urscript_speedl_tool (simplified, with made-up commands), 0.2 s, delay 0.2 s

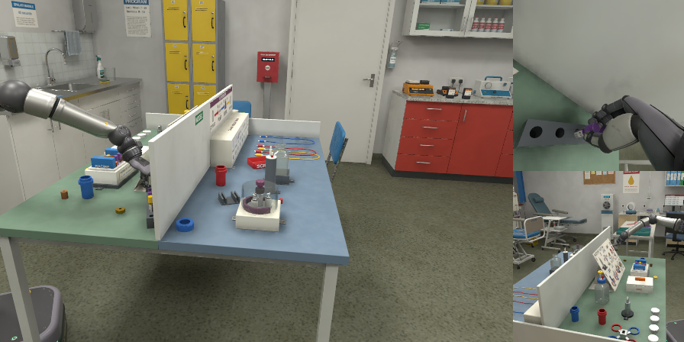R -335 479 1097, 0 100 -1, 93 0 -38, 9, tips 13 26 104, 20 48 105, 5 47 105, -9 34 51. Base. Camera 560, 1 34 94, 100 -3 0

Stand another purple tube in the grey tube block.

speedl(in_tool([0.001, -0.001, -0.048, 0.00, 0.00, 0.00]), a=5)
rq_move(255)
set_thumb([0.000, 0.000, 0.000])
set_index([0.000, 0.000, 0.000])
set_middle([0.000, 0.000, 0.000])
set_ring([0.000, 0.000, 0.000])
set_base([0.000, 0.000, 0.00])
